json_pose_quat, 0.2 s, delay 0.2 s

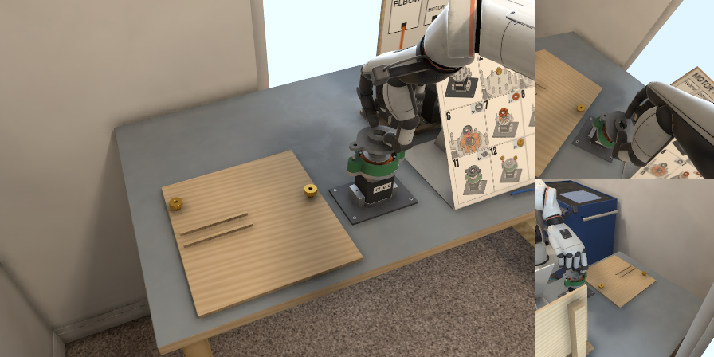R 555 -158 149, 0 -1 -100, 97 -23 1, 19, tips 24 39 155, 24 93 157, 9 64 90, -14 61 80, -31 60 72. Camera 107 315 635, 65 -35 -67, -53 -85 -7
{"arm": {"position": [0.555, -0.158, 0.149], "rotation": [0.005, 0.785, 0.619, -0.001], "gripper": 0.019, "thumb": [0.024, 0.039, 0.155], "index": [0.024, 0.093, 0.157], "middle": [0.009, 0.064, 0.090], "ring": [-0.014, 0.061, 0.080], "little": [-0.031, 0.060, 0.072]}}

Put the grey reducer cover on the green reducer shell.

{"arm": {"position": [0.556, -0.158, 0.140], "rotation": [0.013, 0.780, 0.625, 0.006], "gripper": 0.003, "thumb": [0.025, 0.045, 0.152], "index": [0.025, 0.087, 0.154], "ring": [-0.014, 0.061, 0.079], "little": [-0.030, 0.060, 0.072]}}
